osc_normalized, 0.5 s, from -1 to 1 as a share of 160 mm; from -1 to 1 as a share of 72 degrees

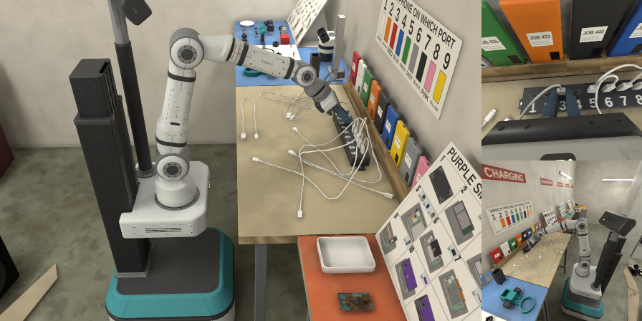R 653 47 55, 70 -1 -71, 0 -100 1, 15. Base. Camera 280 -1175 772, 1 81 -59, 100 -2 -1

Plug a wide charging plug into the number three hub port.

[0.001, 0.000, 0.028, -0.004, -0.006, -0.001, 1.00, 0.000, 0.000, 0.000]
